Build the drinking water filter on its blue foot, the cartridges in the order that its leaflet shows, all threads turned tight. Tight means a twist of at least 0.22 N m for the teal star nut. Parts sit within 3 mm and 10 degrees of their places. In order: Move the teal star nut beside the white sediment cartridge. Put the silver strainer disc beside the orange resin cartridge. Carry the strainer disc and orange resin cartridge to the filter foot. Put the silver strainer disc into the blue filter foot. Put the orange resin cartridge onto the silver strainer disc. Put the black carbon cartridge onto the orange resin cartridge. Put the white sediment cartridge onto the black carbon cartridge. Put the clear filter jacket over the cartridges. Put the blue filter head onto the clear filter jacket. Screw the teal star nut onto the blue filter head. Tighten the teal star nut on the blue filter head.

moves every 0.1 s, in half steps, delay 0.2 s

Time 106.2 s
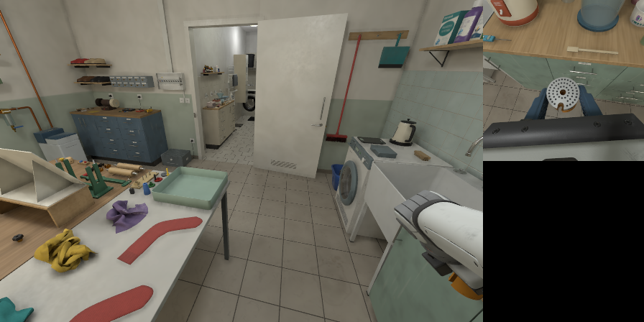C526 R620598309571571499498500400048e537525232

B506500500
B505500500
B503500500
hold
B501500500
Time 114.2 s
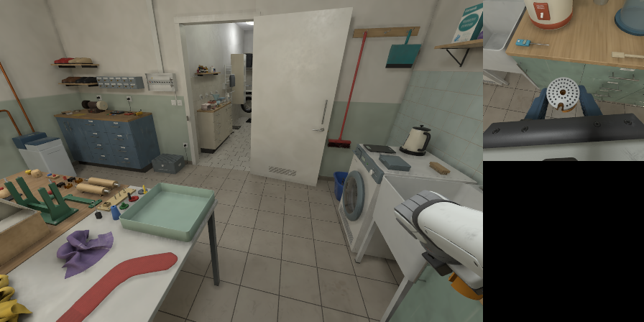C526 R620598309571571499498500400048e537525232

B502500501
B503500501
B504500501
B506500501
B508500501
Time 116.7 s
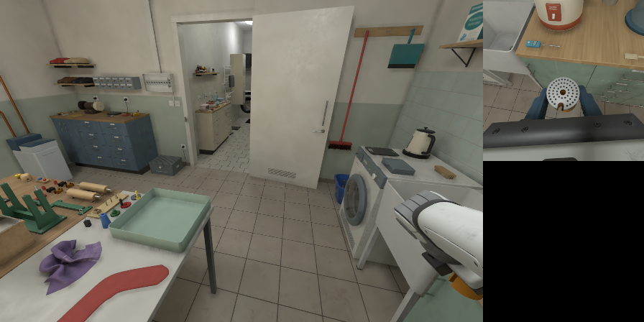C526 R620597309571571499498500400048e537525232

B511501501
B512501501
B512501501
B513501501
B515501501
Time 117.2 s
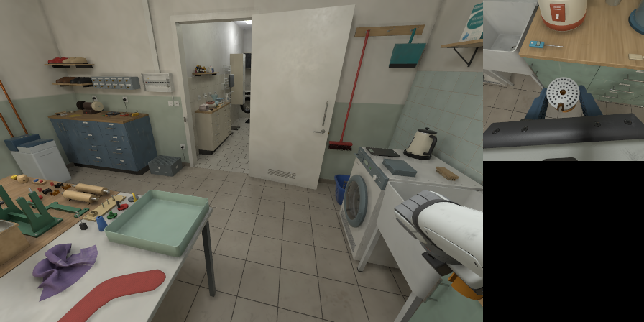C526 R620598309571571499498500400048e537525232

B516501501
B517501501
B517501501
B517500500
B518500500
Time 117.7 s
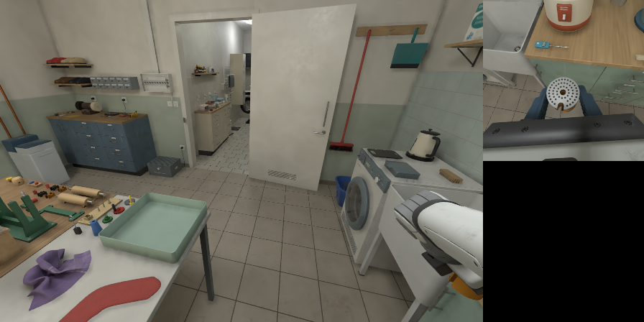C526 R620598309571571499498500400048e537525232

B518500500
B518500500
B518500500
B518500500
B517500500
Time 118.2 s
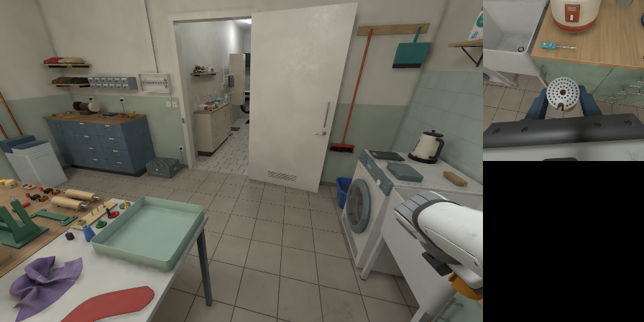C526 R620598309571571499498500400048e537525231

B516500500
B516500500
B515500500
B514500500
B514500500
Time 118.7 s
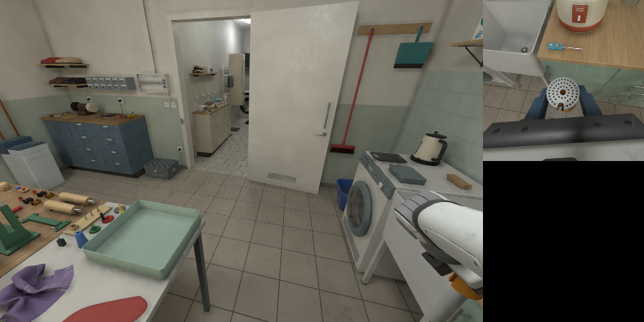C526 R620598309571571499498500400048e537525232

B513500500
B511500500
B509500500
B508500500
B507500500
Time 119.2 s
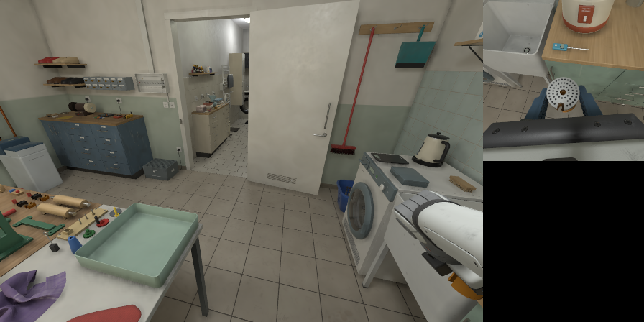C526 R620598309571571499498500400048e537525232

B506500500
hold
B502500500
hold
hold
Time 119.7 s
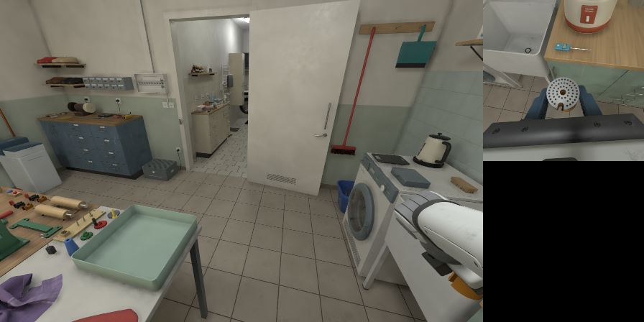C526 R620598309571571499498500400048e537525232

hold
hold
hold
R496502488500516500500
R494504472500534500500
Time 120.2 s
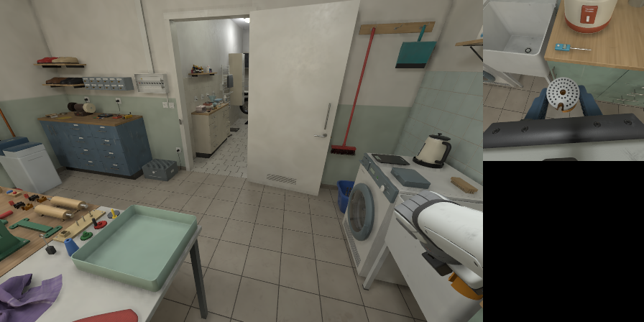C526 R620598309571571499498500400048e537525232

R489508456500554500500
R483512444500570500500
R479514438500580500500
R477514436498582500500
R475512436498582500500
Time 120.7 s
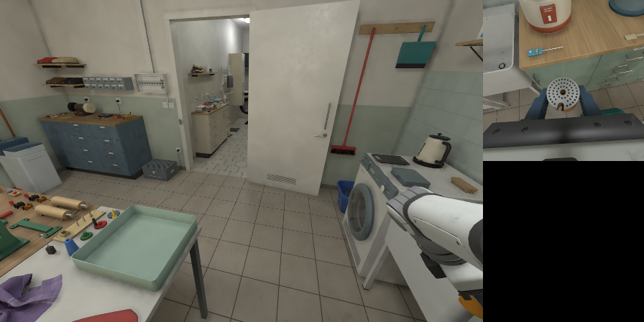C526 R617600298564571470457500410048e540524238

R473512438498582500500
R471514440498582500500
R471514444498582500500
R471514446500582500500
R471512450500578500500
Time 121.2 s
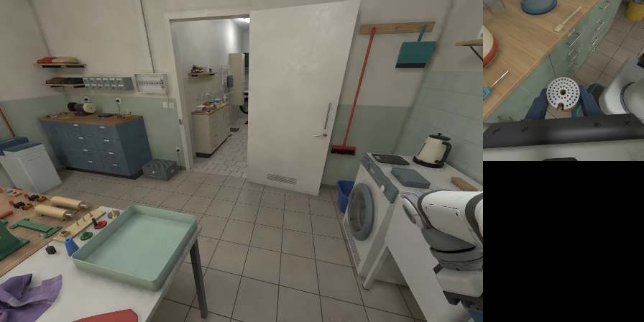C526 R611604282527571435407500462048e547523250

R476508462500562500500
R484506474498542500500
R492502486498522500500
R498500496500508500500
hold
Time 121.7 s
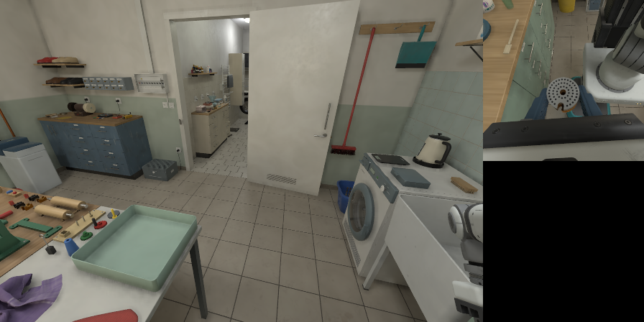C526 R605606272489570430401500516048e552523255

hold
R500500500
B503500500
B508500500
B514500500
B520500500
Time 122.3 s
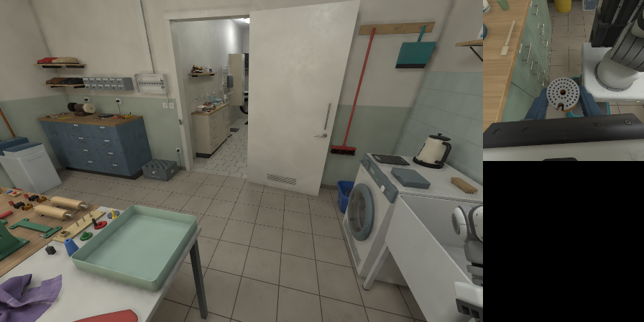C526 R605606272488571431402500518048e552523255

B526500500
B531500500
B536500500
B541500500
B545500500
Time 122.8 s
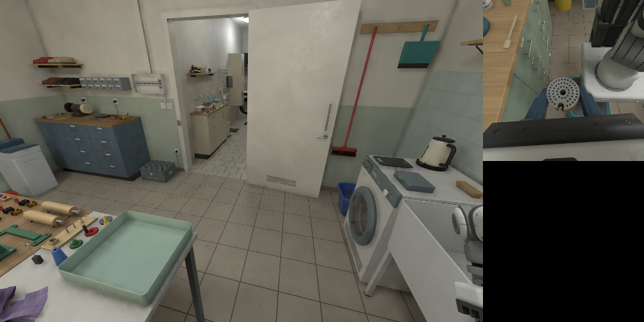C526 R605606272488571430402500518048e552523253

B549500500
B552500500
B554500500
B556500500
B557500499
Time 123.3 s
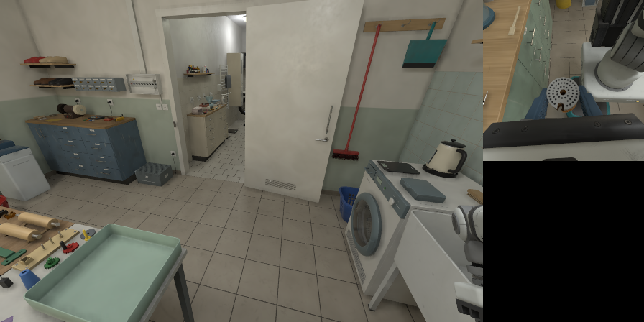C526 R605606272488571430402500517048e552523255

B558500499
B558500499
B557500499
B555500499
B552500499
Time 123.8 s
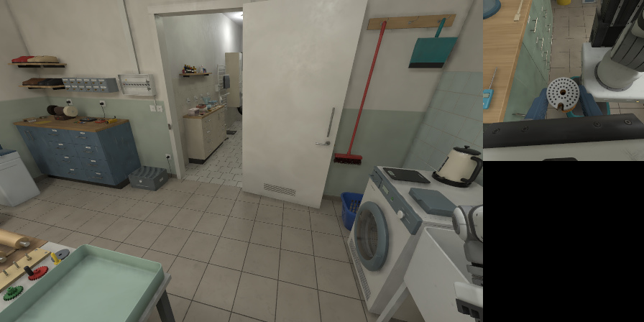C526 R605606272488571430402500517048e551523252

B549500499
B546500499
B543500499
B538500499
B533500499
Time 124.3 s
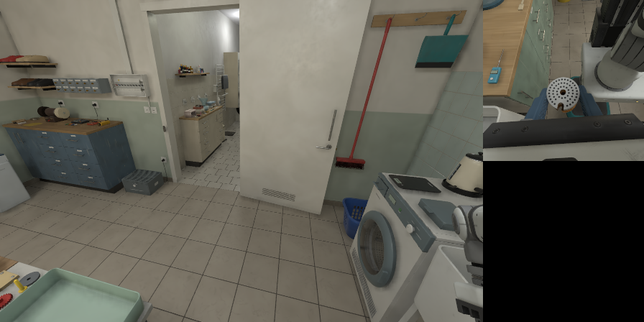C526 R605606272488571430402500517048e552523253

B528500499
B522500499
B516500499
B510500499
hold
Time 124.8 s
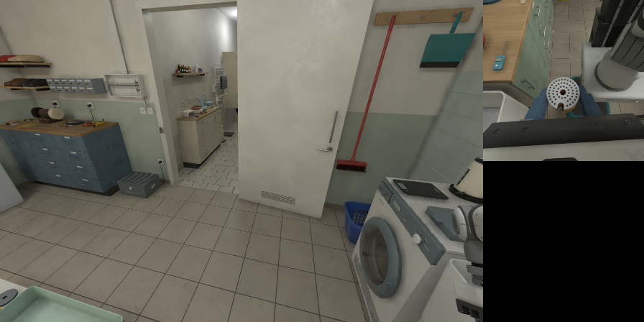C526 R605606272488571430402500517048e552523254

B502500500
B503500502
B506500505
B509500509
B511500514
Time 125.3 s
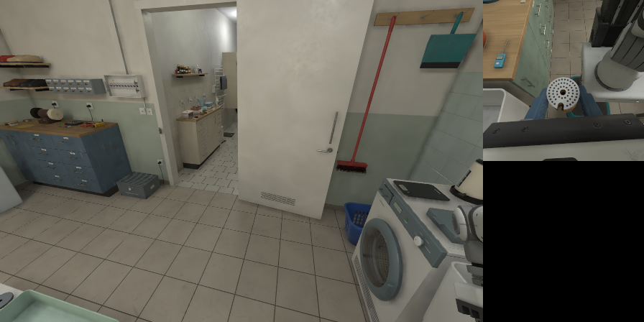C526 R605606272488571430402500517048e552523255

B514500519
B517500522
B520500524
B523500527
B525501529
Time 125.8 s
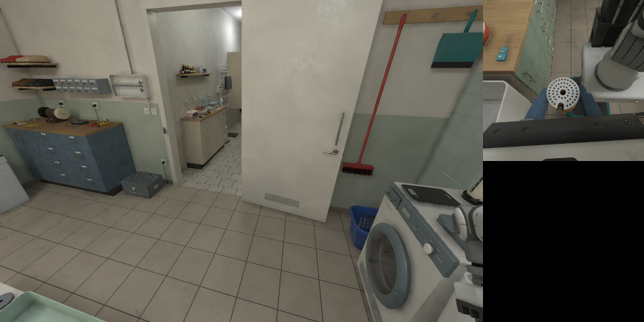C526 R605606272488571430402500517048e552523254

B528501532
B530501534
B532501537
B535502539
B537502541
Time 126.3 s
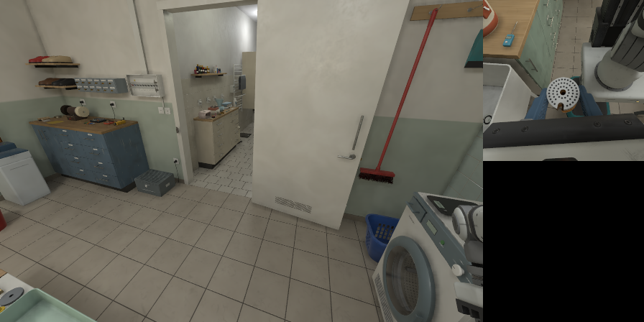C526 R605606272488571430402500517048e552524255

B539503543
B541503544
B543504545
B544504547
B547505549
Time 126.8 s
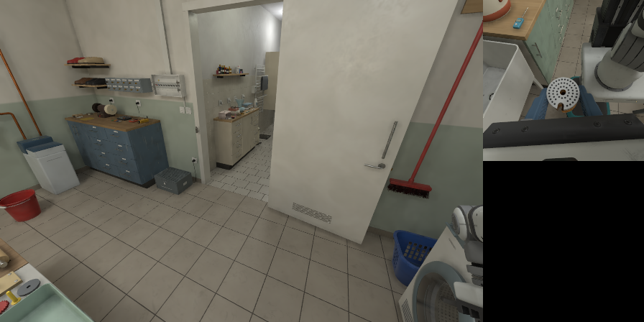C526 R605606272488571430402500517048e552524253

B549505547
B550505547
B552506548
B554507548
B554506546
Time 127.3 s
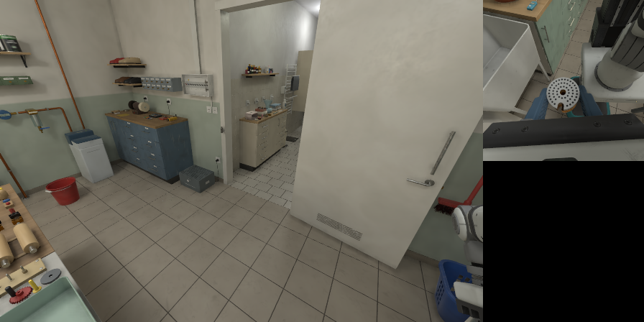C526 R605606272488571430402500517048e552524253

B555506546
B557508544
B557507543
B558507545
B561508544
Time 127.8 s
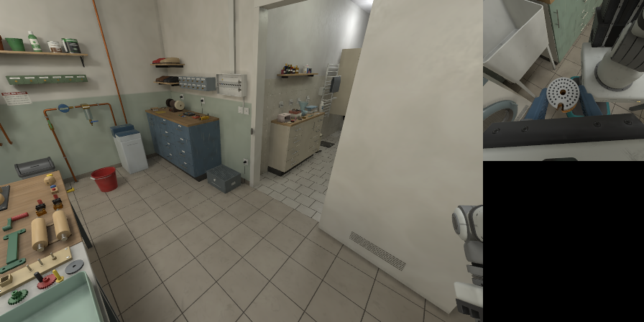C526 R605606272488571430402500517048e552523251

B561507545
B561507547
B563509547
R495500505 B563508547
B562508547
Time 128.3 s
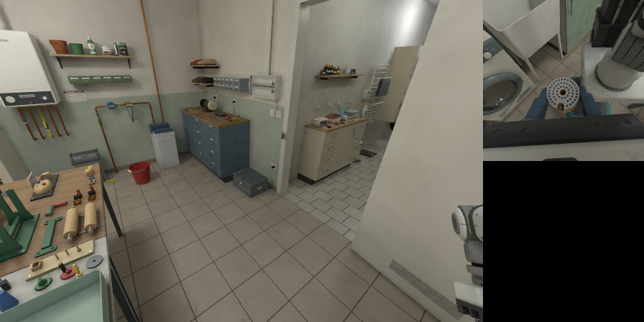C526 R605606272487571431402500518048e552524252

B563509547
B564510549
B563509551
B564510550
B563511550
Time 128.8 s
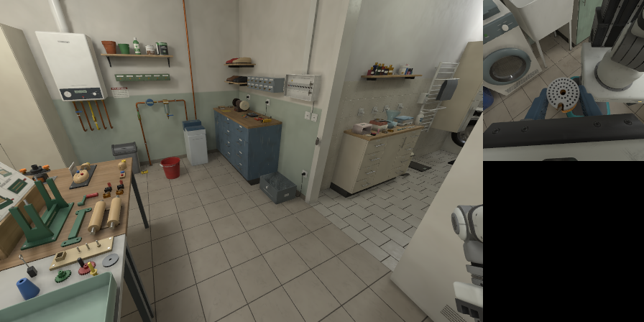C526 R605606272488571430402500517048e552523251

B561510550
B561511548
B560512547
B558511546
B557512546
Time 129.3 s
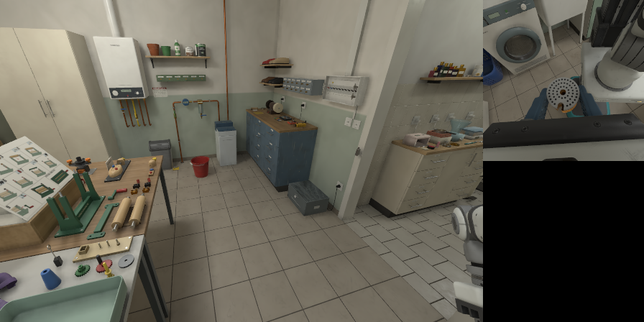C526 R605606272488571430402500518048e552523252

B557513543
B554513541
B552513541
B551514539
B550514540
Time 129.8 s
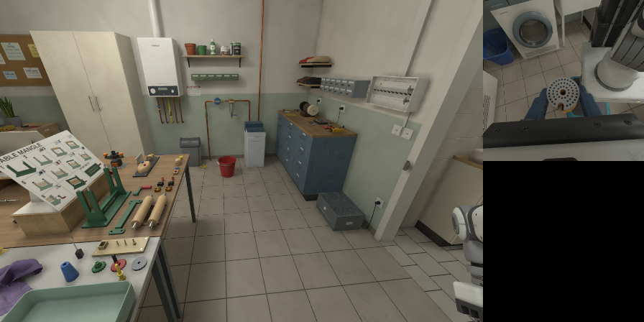C526 R605606272488571430402500517048e552524252

B547514538
R500498496 B547515536
B545516535
B541515533
B539516531
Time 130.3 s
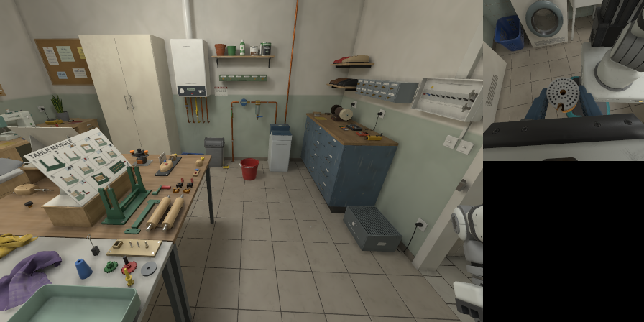C526 R605606272488571430402500518048e552523252

B537517528
B534516526
B532517523
B530518521
B527518519
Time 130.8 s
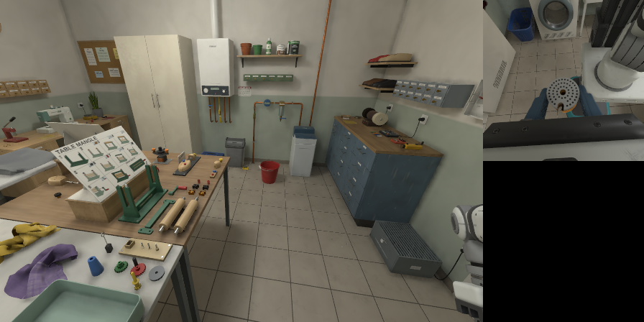C526 R605606272488571430402500517048e552524253

R502500498 B524517516
B522518511
B520518509
B517518506
B515518503
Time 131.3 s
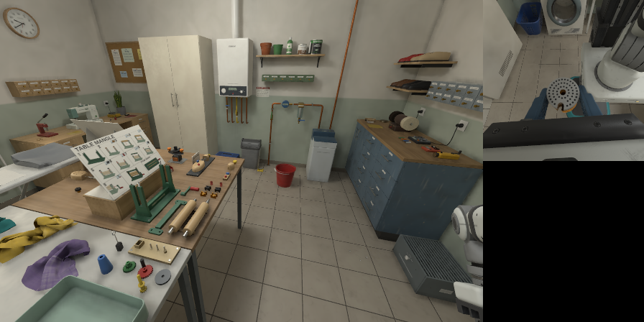C526 R605606272488571430402500518048e552523254

B513519500
B511519497
B509519496
B507519495
hold
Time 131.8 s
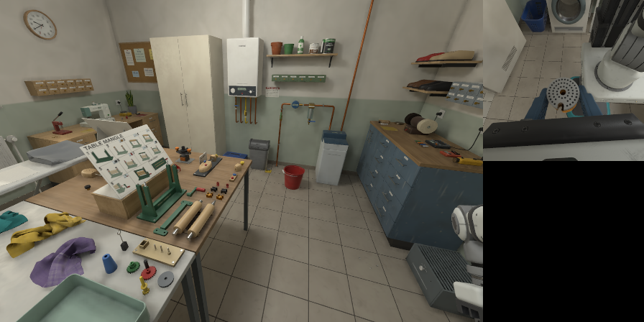C526 R605606272488571430402500517048e552523254

B503519495
B508519496
B512519496
B511518491
hold
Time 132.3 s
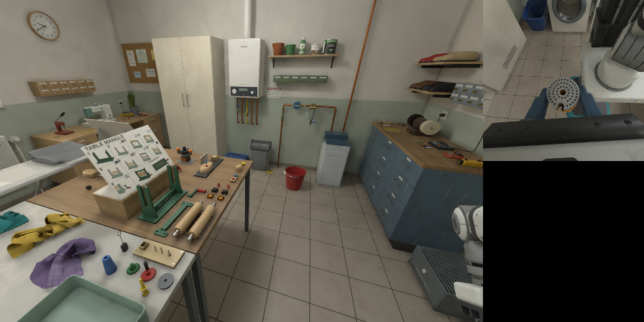C526 R605606272488571431402500518048e552524255

hold
hold
hold
hold
hold
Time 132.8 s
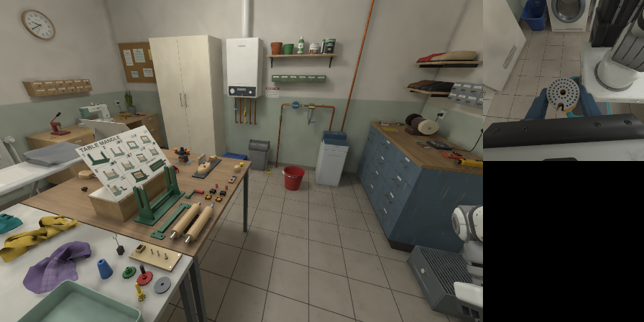C526 R605606272488571430402500518048e552523255

B500500500
B501500500
B503500500
B506500500
B508500500
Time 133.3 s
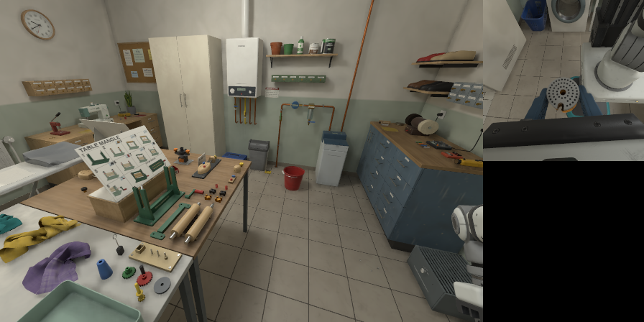C526 R605606272488571430402500517048e552523255

B510500500
B513500500
B516500500
B518500500
B520500500
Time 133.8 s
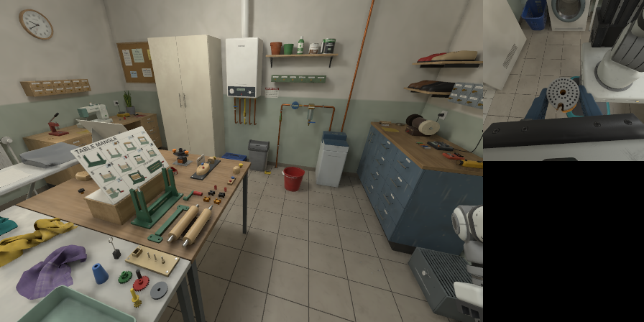C526 R605606272488571430402500517048e552523254

B522500500
B524500500
B527500500
B529500501
B531500500
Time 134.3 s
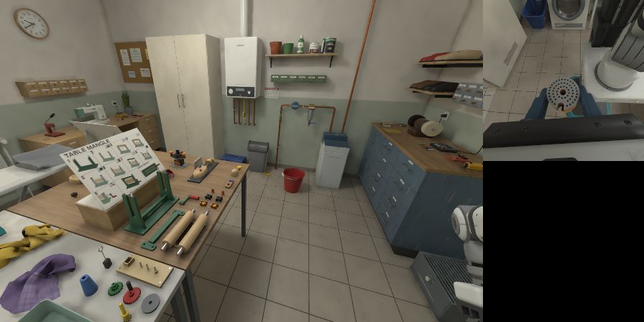C526 R605606272488571430402500517048e552523254

B533500500
B535500500
B537500500
B540500500
B542500500
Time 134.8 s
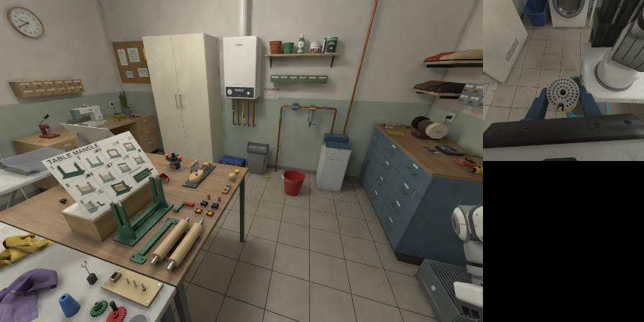C526 R605606272488571430402500517048e552523253

B543500500
B544500500
B546500500
B548500500
B550500500
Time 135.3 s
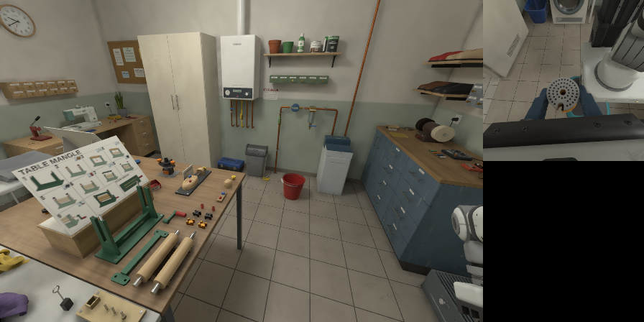C526 R605606272488571430402500517048e552523253

B551500500
B552500501
B553500501
B555500501
B556500501
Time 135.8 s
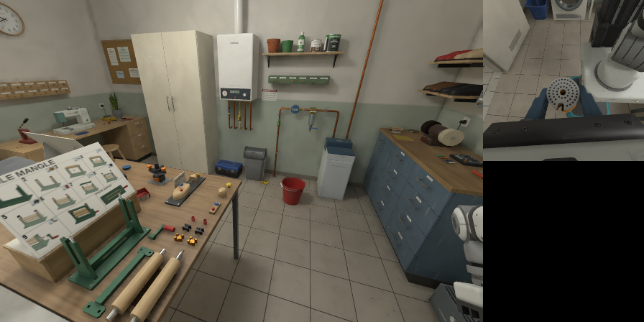C526 R605606272488571430402500517048e552523252

B557500501
B558500501
B558500501
B559500501
B560500501
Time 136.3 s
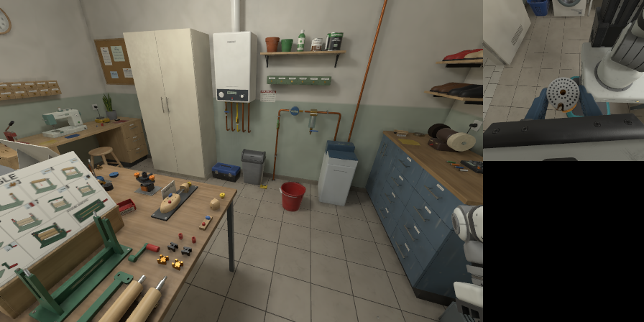C526 R605606272488571430402500517048e551523252

B561500501
B561500501
B561500501
B561500501
B562500501
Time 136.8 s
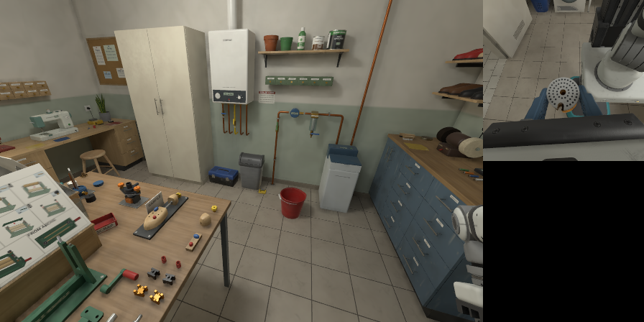C526 R605606272488571430402500518048e551523252

B562500501
B561500501
B561500501
B561500501
B561500500
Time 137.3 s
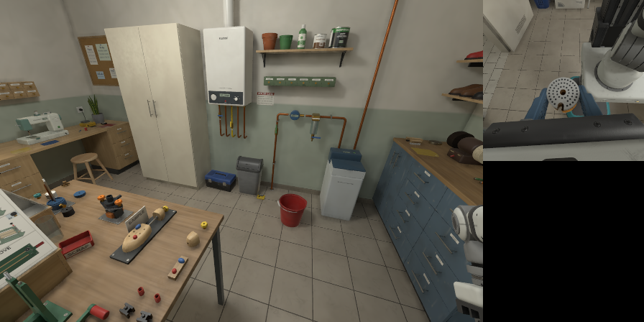C526 R605606272488571430402500518048e551523252

B561500500
B560500500
B559500501
B559501501
B558501501
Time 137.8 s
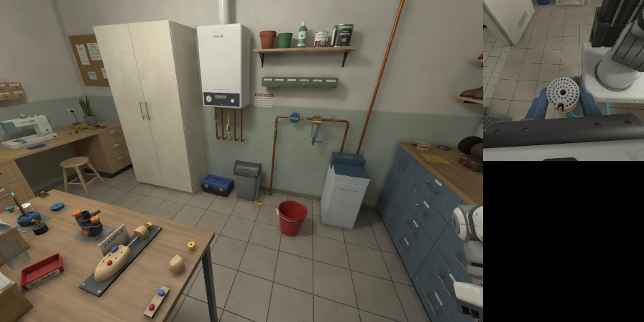C526 R605606272488571430402500517048e551523252

B557500499
B556500498
B555500498
B553500499
B552500499
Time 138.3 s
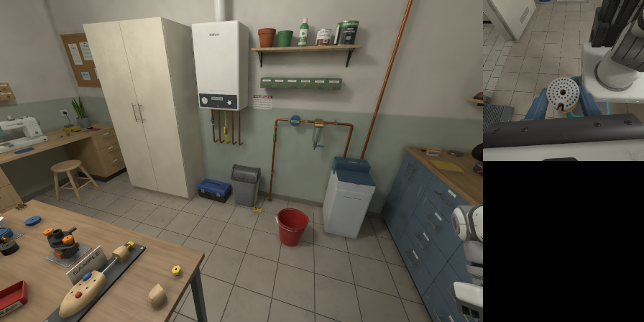C526 R605606272488571430402500517048e552523252

B551500499
B550500499
B548500499
B546500499
B545500499
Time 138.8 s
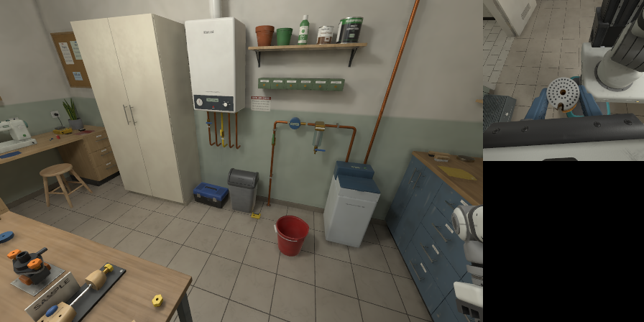C526 R605606272488571430402500517048e552523252

B543500499
B541500499
B539500499
B537500500
B536500500
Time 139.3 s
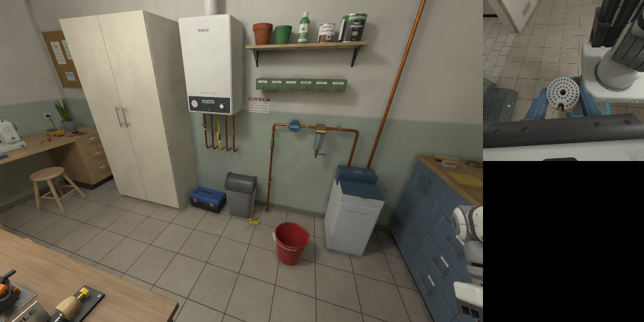C526 R605606272488571430402500517048e552523253

B534500500
B531500500
B529500500
B527500500
B525500500
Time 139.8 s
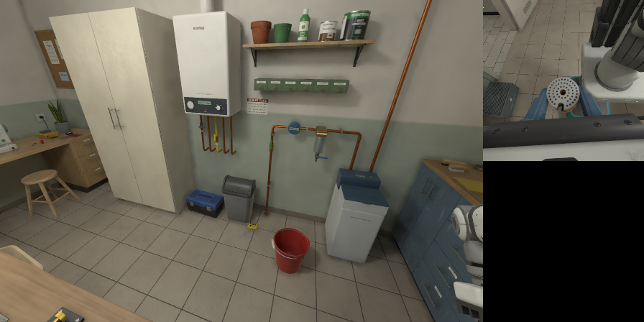C526 R605606272488571430402500517048e552523253

B522500500
B520500500
B518500500
B515500500
B513500500
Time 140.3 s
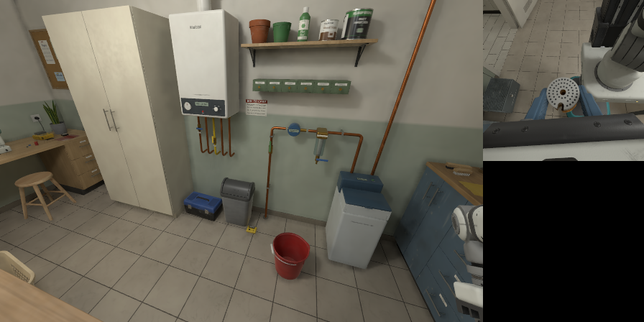C526 R605606272488571430402500517048e552523254

B511500500
B508500500
B505500500
B503500500
B502500501
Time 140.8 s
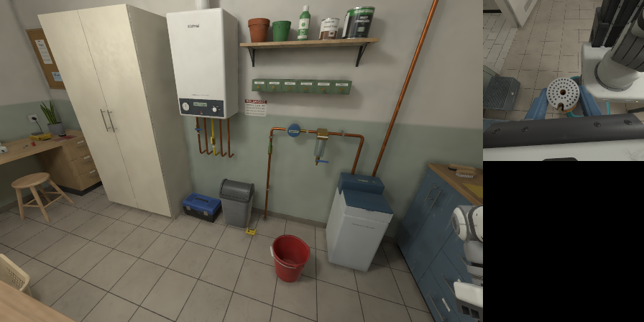C526 R605606272488571430402500517048e552523254

B503500503
B506500507
B509500512
B512500518
B516500524
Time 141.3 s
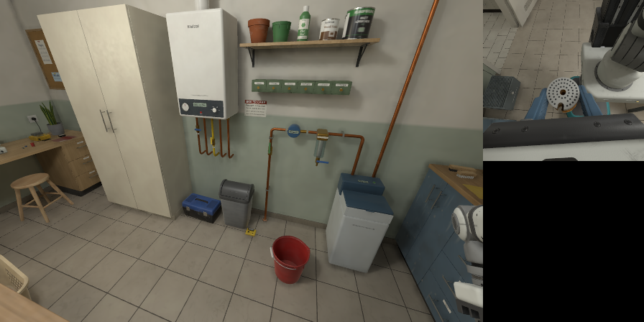C526 R605606272488571430402500518048e552523255

B520500529
B523500532
B527501537
B530501542
B533501545
